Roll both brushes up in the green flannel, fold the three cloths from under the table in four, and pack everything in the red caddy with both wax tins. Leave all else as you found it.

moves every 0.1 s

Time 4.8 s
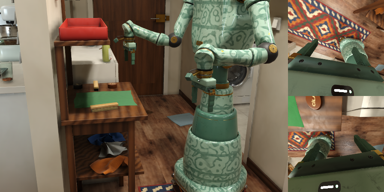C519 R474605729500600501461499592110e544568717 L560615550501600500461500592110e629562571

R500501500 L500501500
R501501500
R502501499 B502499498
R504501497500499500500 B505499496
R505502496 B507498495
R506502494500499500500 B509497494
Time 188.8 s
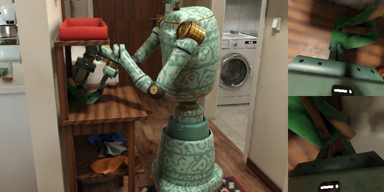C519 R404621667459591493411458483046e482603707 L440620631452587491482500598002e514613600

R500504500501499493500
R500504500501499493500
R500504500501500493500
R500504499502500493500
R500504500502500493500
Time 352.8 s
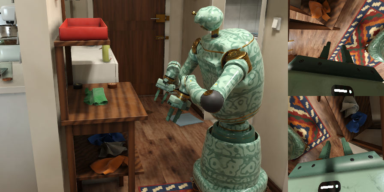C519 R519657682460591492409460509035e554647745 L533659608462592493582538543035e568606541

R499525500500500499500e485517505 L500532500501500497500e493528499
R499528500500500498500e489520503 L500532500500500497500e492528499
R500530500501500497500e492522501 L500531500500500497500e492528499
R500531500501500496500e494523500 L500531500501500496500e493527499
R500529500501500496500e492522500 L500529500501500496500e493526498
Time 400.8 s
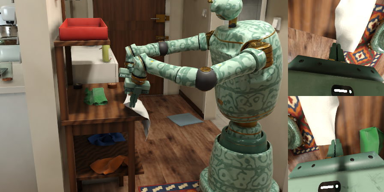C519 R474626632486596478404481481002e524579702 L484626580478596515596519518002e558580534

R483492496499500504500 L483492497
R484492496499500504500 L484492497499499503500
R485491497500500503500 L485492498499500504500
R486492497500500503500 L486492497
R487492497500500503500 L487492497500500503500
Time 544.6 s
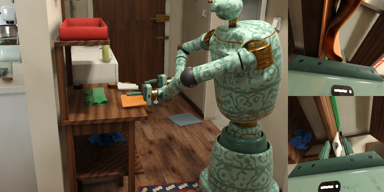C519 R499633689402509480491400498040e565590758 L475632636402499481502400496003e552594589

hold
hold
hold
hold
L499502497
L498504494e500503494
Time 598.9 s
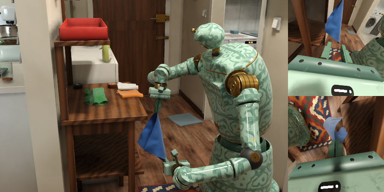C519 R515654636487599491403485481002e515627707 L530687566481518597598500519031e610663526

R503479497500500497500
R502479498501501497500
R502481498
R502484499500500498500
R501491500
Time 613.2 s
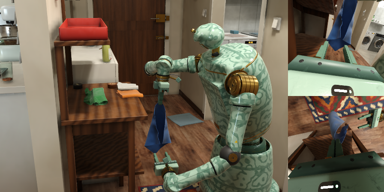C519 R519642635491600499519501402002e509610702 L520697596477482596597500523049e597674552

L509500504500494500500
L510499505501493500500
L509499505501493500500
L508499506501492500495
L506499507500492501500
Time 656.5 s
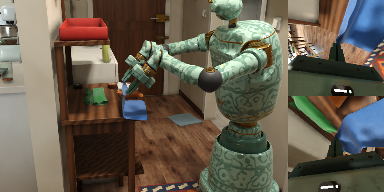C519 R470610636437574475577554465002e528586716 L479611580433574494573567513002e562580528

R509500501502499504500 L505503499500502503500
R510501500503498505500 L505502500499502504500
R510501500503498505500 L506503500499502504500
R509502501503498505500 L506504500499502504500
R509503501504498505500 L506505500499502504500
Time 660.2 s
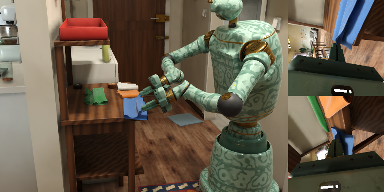C519 R492630638412542479543590503002e537601721 L497631581409542497542591504002e581602519

R505509501501499503500 L505509500500500503500
R505509500500500503500 L504508500500500503500
R504507500500500503500 L503507500500500503500
R503506500500500503500 L503506500
R502504501 L502504500500500501500
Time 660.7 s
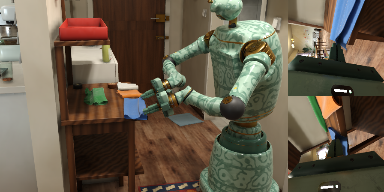C519 R494634638410537478538593503002e538604721 L499634581407537497537593504002e583605519

L501502500
hold
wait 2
R500499500500500500510 L501499500500500500510
R501498500500500500512 L501497500500500500512
R501497500 L501497500
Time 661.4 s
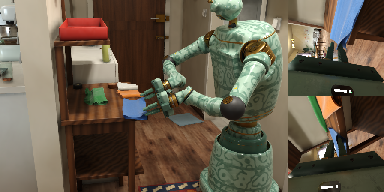C519 R494634638410537478537593503014e538604721 L499634581407537497537593503014e583605519

R501497500 L501497501
hold
R501500500
hold
hold
R507499501 L506499500499500501500
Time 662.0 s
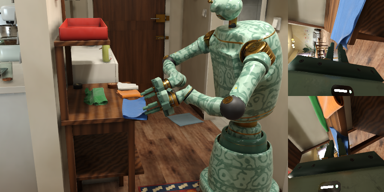C519 R494633638410537478537593503014e538604721 L499633581407537497537593504014e583605519

R513498502499500501503 L511498501499500501503e504499496
R515498502 L515498501500500502500e505499496
R515498502500500502500 L515498501
R515498502500500502500 L514499501500500501500
R514498502 L513498501499500502500
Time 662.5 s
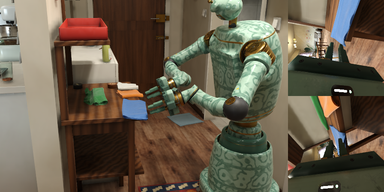C519 R500632639409535478536593503017e541607722 L505632582407535497535593503017e586605518

R509499501 L509499501
hold
hold
hold
R502500502497502500500 L501501500500500501503
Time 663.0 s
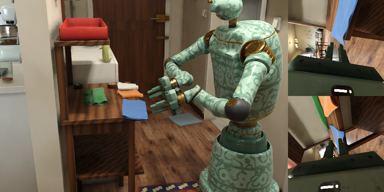C519 R503631639409535478535594502017e542608722 L508631582406534497534594502017e587606517

R502500504494503500500 L502502500500500502505
R503500505493503500500 L503503500500499502500
R503500506493503500503 L503503500500499503503
R503500506492503499500 L503503501500499503500
R503500507491503499500 L503503500500499503503
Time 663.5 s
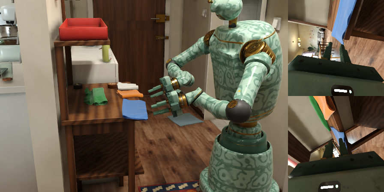C519 R505631641408533478535593490020e544610724 L509632582405530496530595503025e589608518

R503500507491504499500e504501506 L503503500499499503500
R503500508490504499500 L503503500499499503503
R503500508490504499500 L503504500499499504500
R503500508489505499503 L503504500500499504504
R503500508489505500500 L503504500500499504500
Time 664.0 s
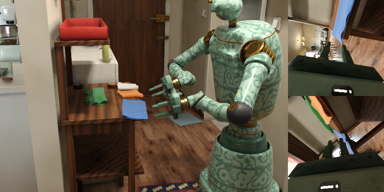C519 R506630646407530480535588468023e547611727 L510633582403523494523597502035e590610519

R502500509489505500500 L502504500499499504503
R501500510488505499500 L501504500499499504500
R501500510488505499500 L501504500500499504503
R501500510487505499500 L501505499500499504500
R500501510485504498503 L501505499500500504500
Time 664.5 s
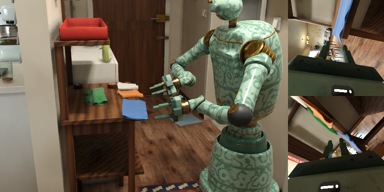C519 R507630651406527481533578446023e552613732 L511635582402516492516599502041e591613520

R499501511484504498500 L500506500499500504500
R499501512483504498500 L500506500499500504505
R500502512482504498500 L499506499500500504500
R499501513482504498500 L499506499500500504503
R499501513482504499500 L500507499499500504500
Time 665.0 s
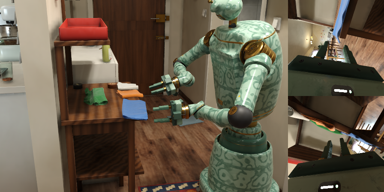C519 R506630657405524480531556423026e557611739 L510638581401509492509600501049e592615521

R499501514481504499504e508493514 L500507500499500504503
R498502514481504498500 L500506499500500504500
R498501515481504498505 L499504500500500504500
R498501515481504498500 L499503500500500504500
R499502515480504498500 L500502500500500504500
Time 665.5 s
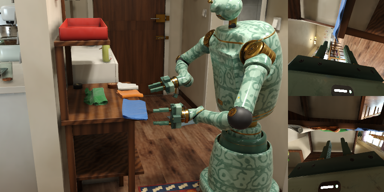C519 R505630665404520479526525407031e562608746 L510640581400501492501600501052e593617523

R498502515480505498500
R498502515481505498503 L501501500500500501503
R498502515481504498500
R498502516481504498500
R497502516480504498500
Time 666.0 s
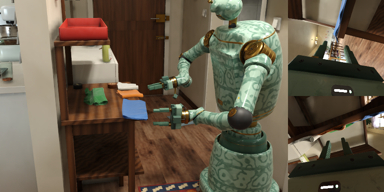C519 R504631673403516480519489402034e568605752 L510640581400500492500600500055e593617523

R497502515480504498503
R497502515481504498500e506491508
R498502515481504498500e505490508 L500501500
R498503515481503498500
R498503515481502498503
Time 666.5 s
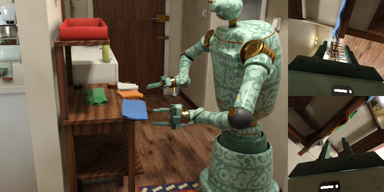C519 R503631680403512480512455411040e572601756 L510640581400500492500600500055e593617523

R497503515482501498500
R497504515482501498500
R497504515482502498500
R497504514482502498503
R497503514482501499500
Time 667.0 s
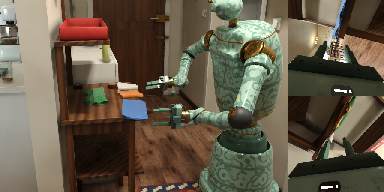C519 R501633688403509479509429430043e575596759 L510640581400500492500600500055e593617523

R497504514483501499500
R497504514483501498500
R497505514484501498500
R497505513484501499500
R497505513484502499503
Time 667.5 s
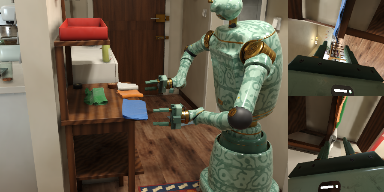C519 R499634695402505479506411455043e578594761 L510640581400500492500600500055e593617523

R497504512485502498500
R497504512486501498500
R497504512487501499500
R498504511487501499500
R498505510487501499500
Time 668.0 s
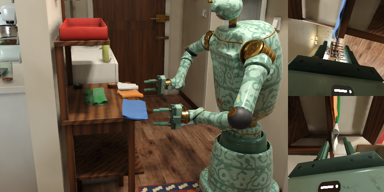C519 R498636701402502480503403476046e579593762 L510640581400500492500600500055e593617523

R497504510488501499503
R497504510489501499500
R498504509490501499500e498496501
R499504508491501499500
R498503507492501499500
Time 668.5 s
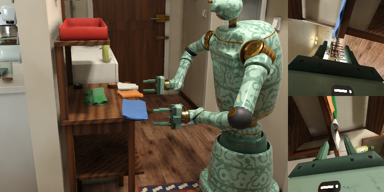C519 R496637705402500481501400496049e579592763 L510640581400500492500600500055e593617523

R499502504495500499500
R500501502498500500500
hold
hold
hold
L498501499
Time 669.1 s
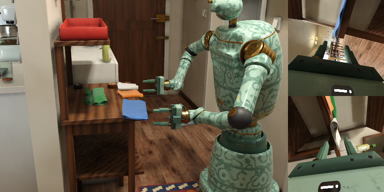C519 R496638707402499481501400500049e579592763 L510640581400500492500600500055e593617523

L496501499
L494501500
L494501500500499500497e493497501
L494501500500499500497e493497501
L494501500e495498500
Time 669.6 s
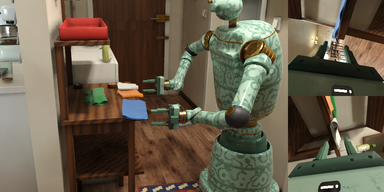C519 R496638707402499481501400500049e579592763 L507640581400500491500600500052e590616524

L494501499e497499500
L494500499
L495500500
L495501500
L495501499
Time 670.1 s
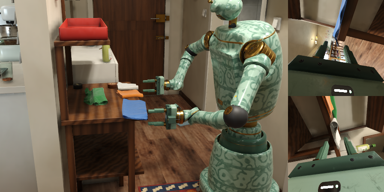C519 R496638707402499481501400500049e579592763 L504640581400500491500600500052e589616525

L494501499499500500500
L494501500
L495501500
L495501500
L494501499
